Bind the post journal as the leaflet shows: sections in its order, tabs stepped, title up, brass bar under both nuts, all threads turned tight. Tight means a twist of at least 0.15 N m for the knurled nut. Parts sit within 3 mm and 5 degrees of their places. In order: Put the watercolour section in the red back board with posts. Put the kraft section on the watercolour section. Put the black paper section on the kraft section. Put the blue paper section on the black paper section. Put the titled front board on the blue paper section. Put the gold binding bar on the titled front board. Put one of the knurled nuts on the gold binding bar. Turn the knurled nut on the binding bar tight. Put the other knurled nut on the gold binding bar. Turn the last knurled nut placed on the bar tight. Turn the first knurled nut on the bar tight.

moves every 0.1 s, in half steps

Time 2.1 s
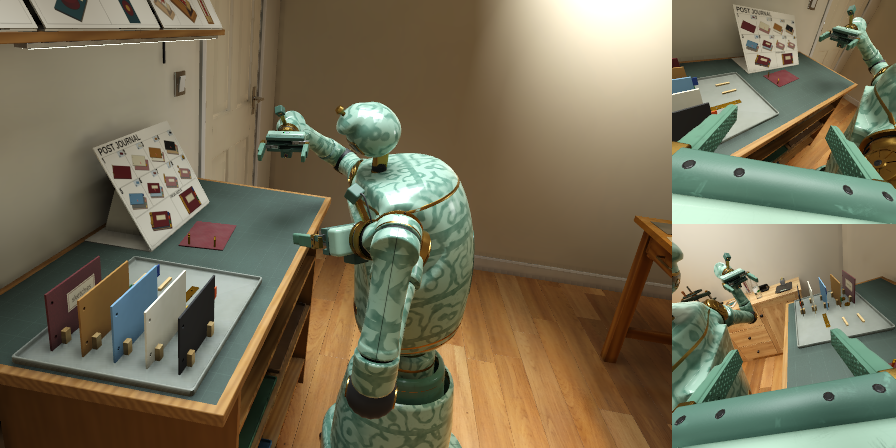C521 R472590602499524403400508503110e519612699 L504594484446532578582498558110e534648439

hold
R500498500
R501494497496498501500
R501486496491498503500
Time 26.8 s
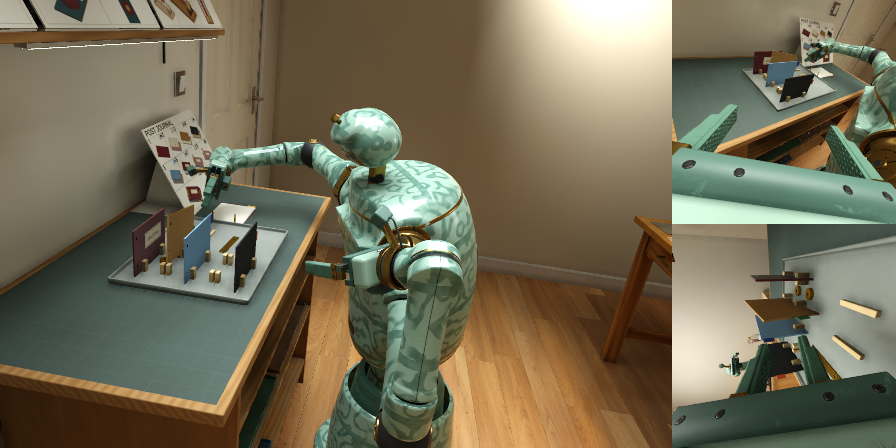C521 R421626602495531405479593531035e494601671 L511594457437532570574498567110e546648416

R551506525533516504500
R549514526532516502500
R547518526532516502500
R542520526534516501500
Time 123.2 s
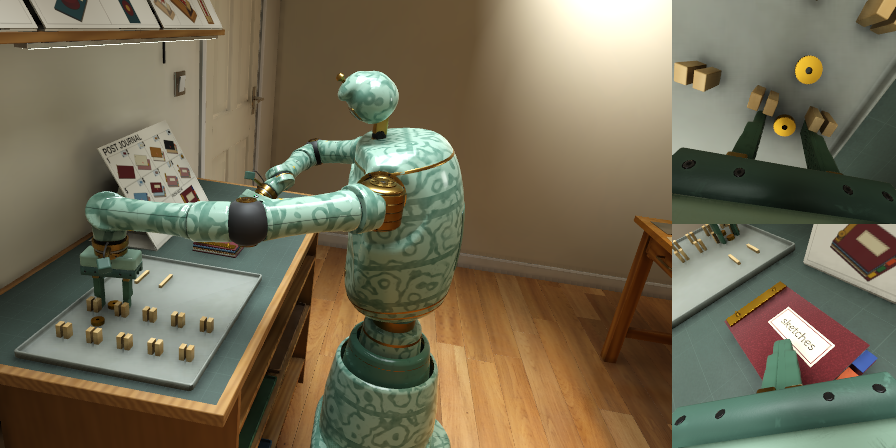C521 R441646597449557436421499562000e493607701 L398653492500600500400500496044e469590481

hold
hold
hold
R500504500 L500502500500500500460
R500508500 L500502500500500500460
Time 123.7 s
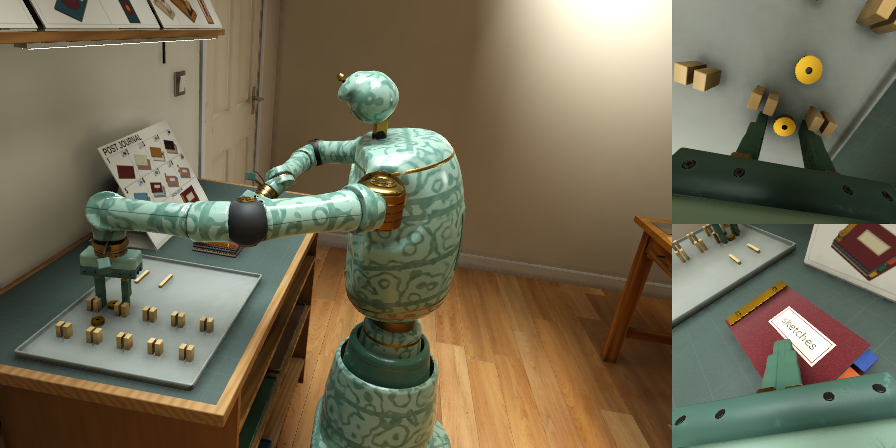C521 R441646597449557435421499562000e493607701 L398653492500600500400500496026e469590481

R500512500499500498500 L500502500500500500461
R501514502
hold
R500516500
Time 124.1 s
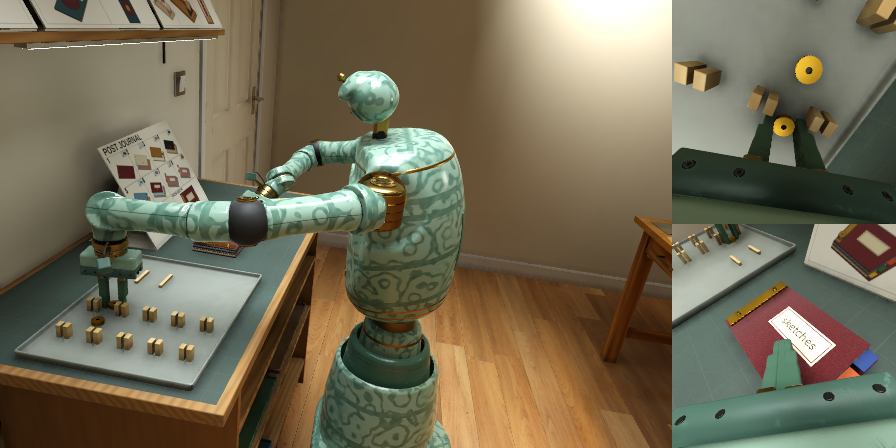C521 R441646597449556435421499561000e493608701 L398653492500600500400500496024e469590481

R500516500
L500502500
L502486506
L505460515500498500500
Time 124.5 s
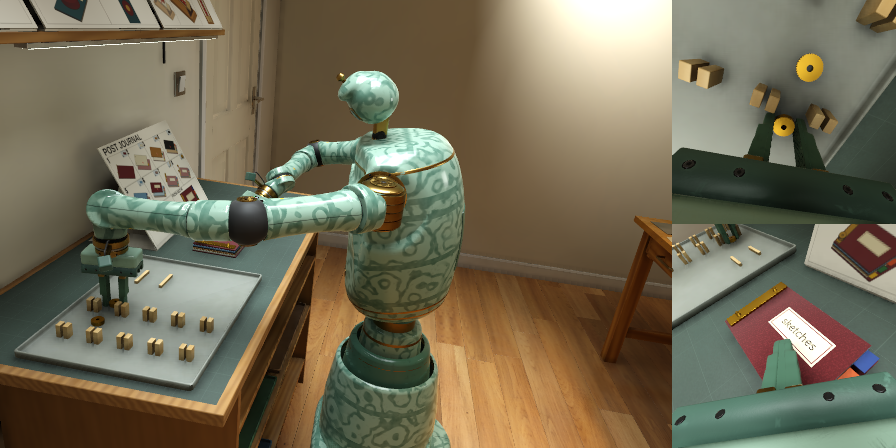C521 R441646597449555434421499561000e493608701 L398651493500600500400500496024e469590481

L513448538500492500500
L524460570500486500500
L531478593500484500500
L534488600499486498500
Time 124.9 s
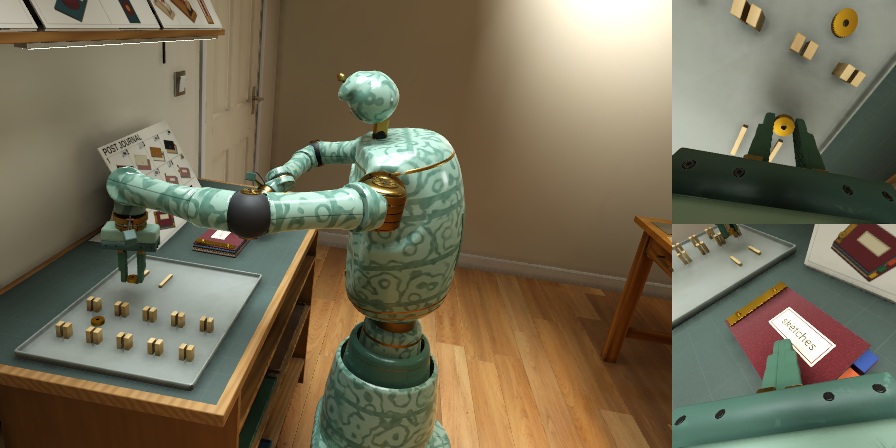C521 R441646597449555434421499561000e494608701 L402644506499600499401499488024e470585479

L534490602501486497500
L534488602501486497500
L536488600502488499500
L534488602500488500500
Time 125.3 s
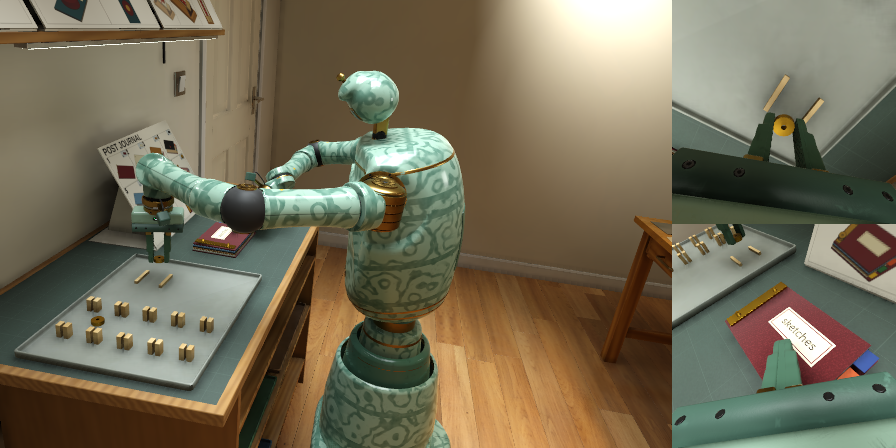C521 R441646597449555434421499561000e493608701 L410642528500600500403499478024e467585484

L534492602499488498500
L534494600501488497500
L534494600502488499500
L534494600502486499500
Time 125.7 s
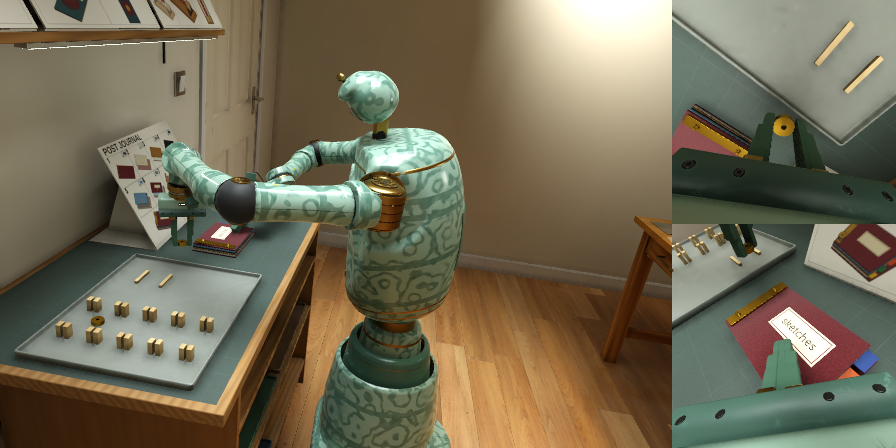C521 R441646597449555434421499561000e493608701 L418640553500600500406500467024e462585494

L534494600502486499500
L532494595500486500500
L527502580500488500500
L520518561502488499500
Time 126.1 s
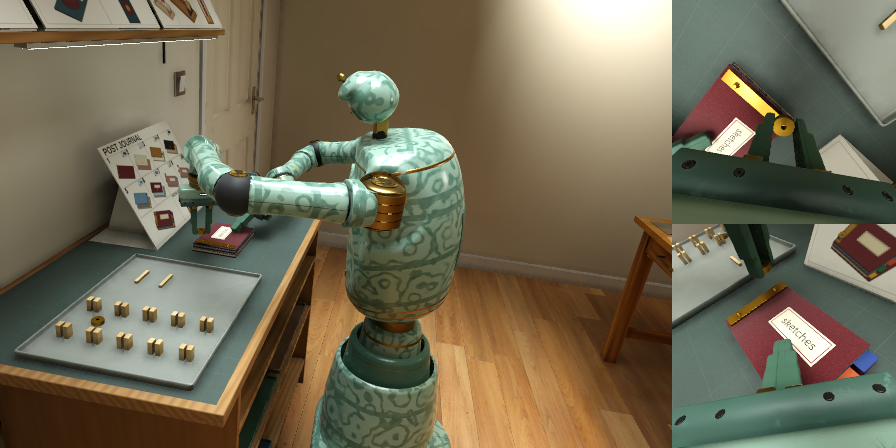C521 R441646597449555434421499561000e493608701 L424640572500600499409500458024e458586508

L513522538502492499500
L505512515
L499502504
hold
L500500500500500500500
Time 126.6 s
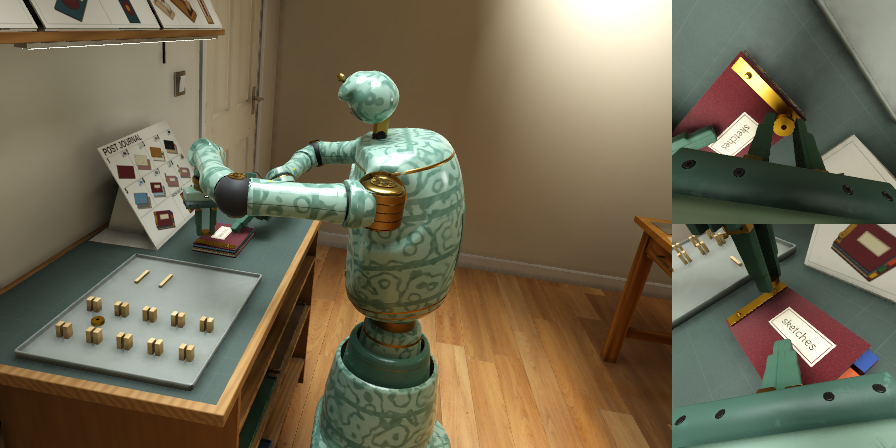C521 R441646597449555434421499561000e493608701 L425642576500600500411500455024e457588511

L499500498
L497502497
L495506497
L494508496
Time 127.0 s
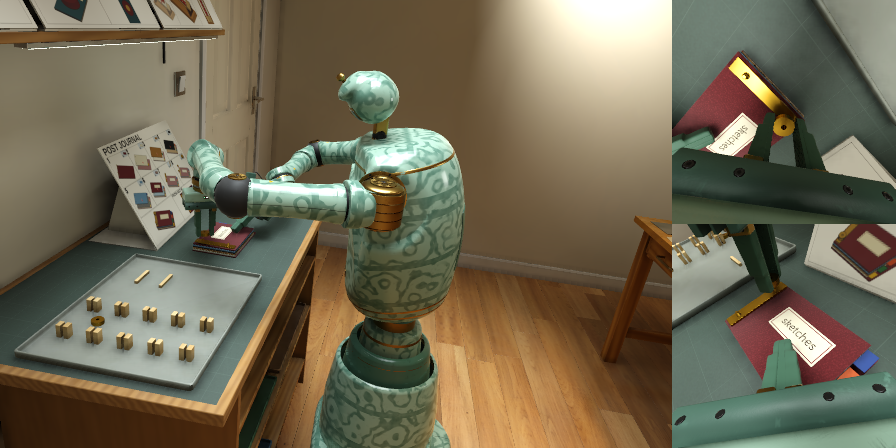C521 R441646597449555434421499561000e493608701 L425643575500600500411500455024e458589511

L494508494
L494508496
L497508499
L500508500
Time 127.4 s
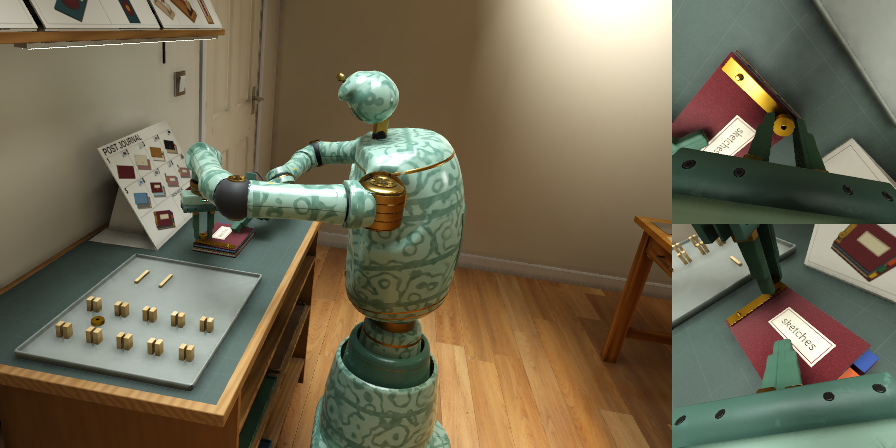C521 R441646597449555434421499561000e493608701 L424645575500600500411500455024e458590511

L500508500
L497508499
L498508501
L500508500
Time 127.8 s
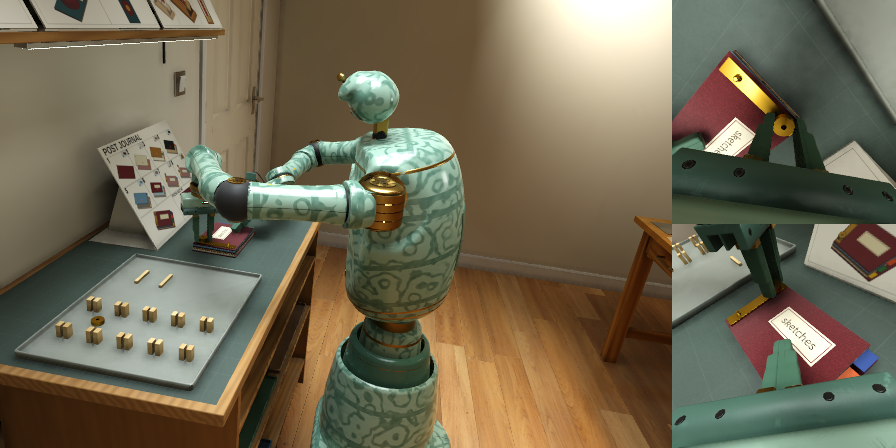C521 R441646597449555434421499561000e493608701 L424647575500600500411500455024e458591511

hold
hold
L499502498500544500500
L499502498500588500500
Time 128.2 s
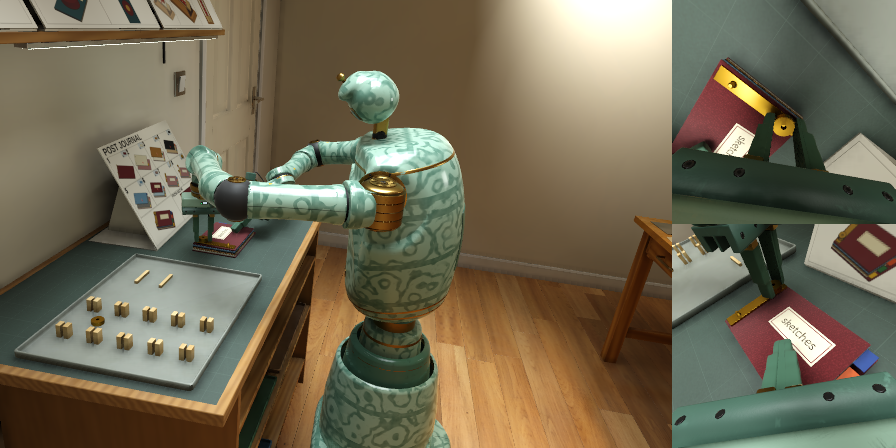C521 R441646597449555434421499561000e493608701 L424647575500600500403500476024e458590511

L500504500500602500500
L500504500501604502500
L500504500501606502500
L500504500498606501500
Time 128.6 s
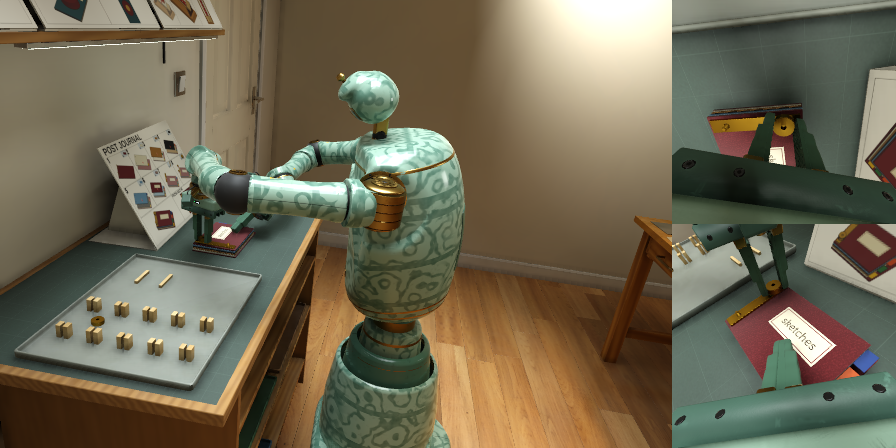C521 R441646597449555434421499561000e493608701 L424647575500600501415500552024e458586511

L502504499498604501500
L502504499501604502500
L502504499500606500500
L502504499500606500500
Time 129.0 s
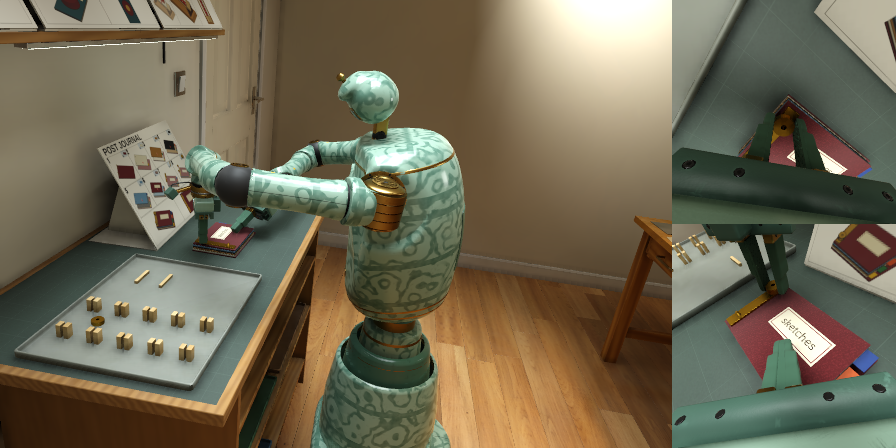C521 R441646597449555434421499561000e493608701 L423647575500600500477500597024e458583512

L502504499500604500500
L504504499500604500500
L503504497500606500500
L503504497500606500500
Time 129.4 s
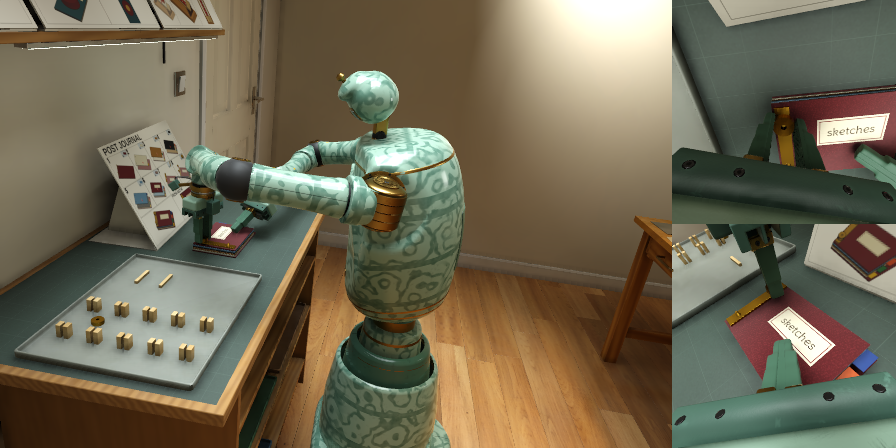C521 R441646598449555434421499561000e493608701 L424647575500600500553500585024e458580512

L503504497500604500500
L503504497500606500500
L501504497500606500500
L501504497500604500500
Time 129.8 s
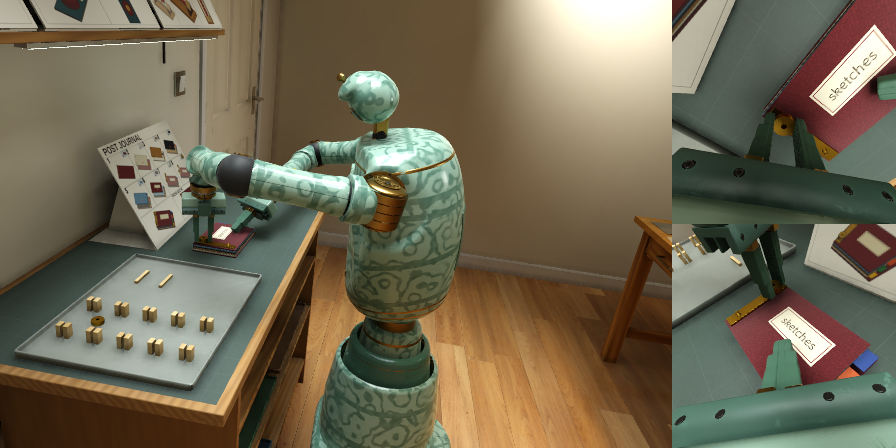C521 R441646597449555434421499561000e493608701 L424647575500600500598500521023e458578513

L501504497500604500500
L501504497500606500500
L501504497500606500500
L501504497498604501500
